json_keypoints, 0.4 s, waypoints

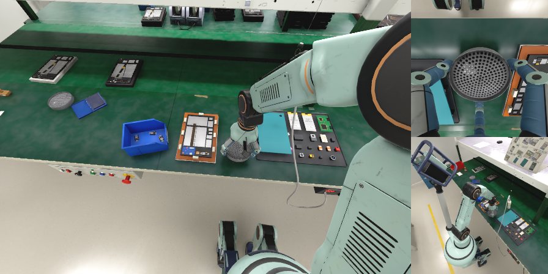R 379 114 53, 0 1 -100, 50 86 1, 104, tips 0 -61 147, 55 31 147, -49 29 147. Base. Head 5 58. Camera 50 216 636, 53 5 -85, 9 -100 0
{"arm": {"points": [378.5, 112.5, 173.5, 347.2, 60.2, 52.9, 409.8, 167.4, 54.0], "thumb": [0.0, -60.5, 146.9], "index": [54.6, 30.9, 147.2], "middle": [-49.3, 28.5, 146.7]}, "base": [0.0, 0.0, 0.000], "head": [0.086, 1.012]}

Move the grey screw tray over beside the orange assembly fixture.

{"arm": {"points": [378.0, 113.2, 136.0, 350.7, 66.7, 15.6, 405.9, 161.3, 16.4], "thumb": [0.0, -48.7, 146.8], "index": [39.6, 22.5, 147.7], "middle": [-33.5, 19.0, 145.8]}, "base": [0.0, 0.1, 0.000]}
